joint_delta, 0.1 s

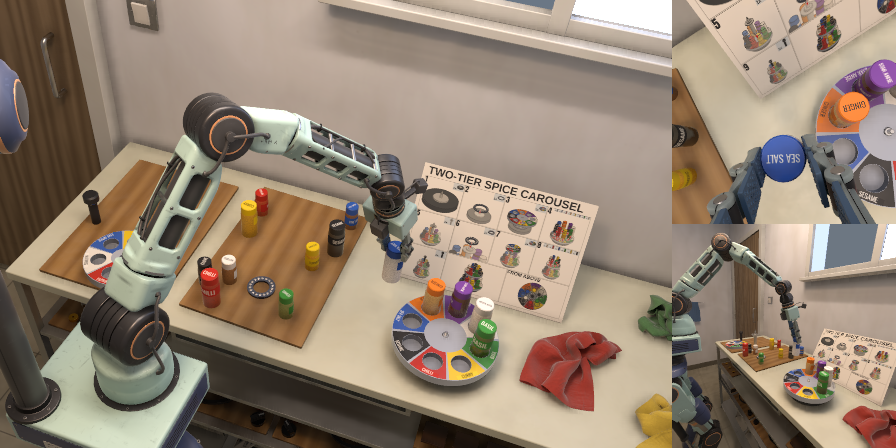R joints 17 34 -28 96 37 40 -47, 528 -348 230, 33 -10 -94, -31 -95 -1, 40. Torso joints 407. Base. Camera -556 -506 1302, 70 19 -68, 32 -94 6

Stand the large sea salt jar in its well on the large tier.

R564514508492513502455493 B500500500
